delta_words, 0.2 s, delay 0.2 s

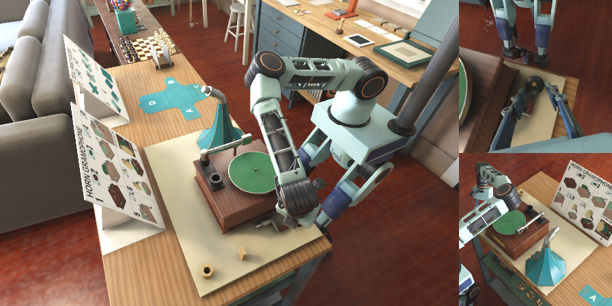R 215 733 435, 22 91 35, 84 0 -54, 50. Base. Camera 794, 1 72 69, 100 -1 0

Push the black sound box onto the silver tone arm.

R right 6 down 20 away 8 tipaway 0 open 16 B500500500
